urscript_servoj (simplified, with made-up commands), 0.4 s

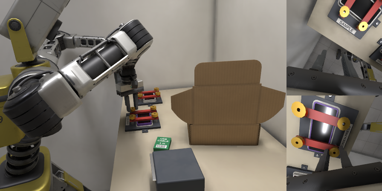R joints 113 -14 -116 79 -59 66 163, 374 125 53, 0 0 -100, -99 -14 0, 27. L joints -39 111 40 111 105 -83 -148, 388 351 112, 0 0 -100, -3 -100 0, 42. Torso joints 362. Base. Camera 110 -674 423, 35 87 -35, 91 -40 -9
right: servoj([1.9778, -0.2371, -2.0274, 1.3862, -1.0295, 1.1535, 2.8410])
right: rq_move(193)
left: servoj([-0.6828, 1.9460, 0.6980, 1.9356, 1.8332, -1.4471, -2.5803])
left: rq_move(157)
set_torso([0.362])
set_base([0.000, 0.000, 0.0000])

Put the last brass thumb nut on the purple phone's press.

right: servoj([1.8918, -0.2061, -1.9360, 1.3791, -1.1578, 1.2330, 2.0153])
right: rq_move(158)
set_base([0.000, 0.000, -0.0001])
